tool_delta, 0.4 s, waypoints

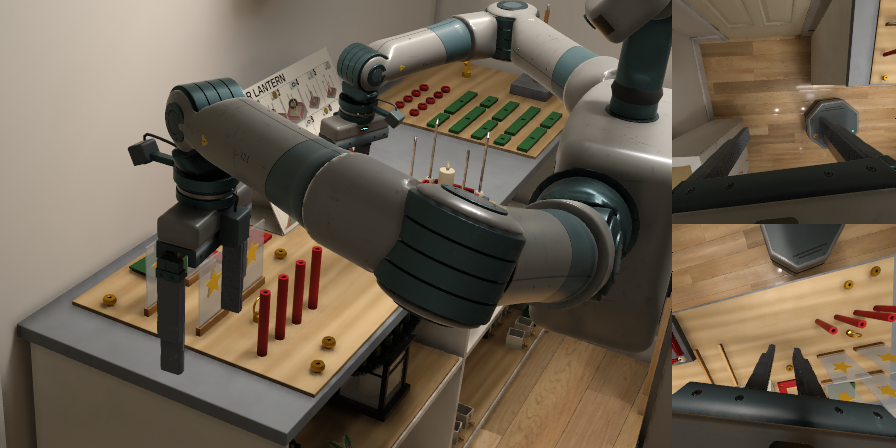R 87 878 1777, -3 100 5, -76 1 -65, 33. L -96 677 1011, 0 100 0, 38 0 93, 128. Base. Camera 1068, 4 47 88, 100 -8 0

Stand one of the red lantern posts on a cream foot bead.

R545599509501507545500 L500499500500500500500 B500500500
